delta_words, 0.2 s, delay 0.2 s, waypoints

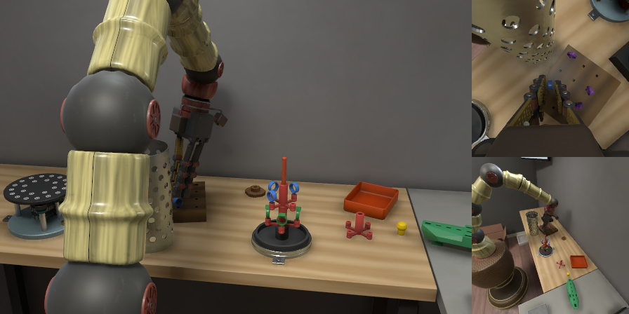R -133 527 1106, -23 95 -20, -67 0 74, 17. Base. Camera 606, 0 38 92, 100 0 0

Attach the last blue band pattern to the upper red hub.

R down 20 near 1 tipaway 0 B501500500
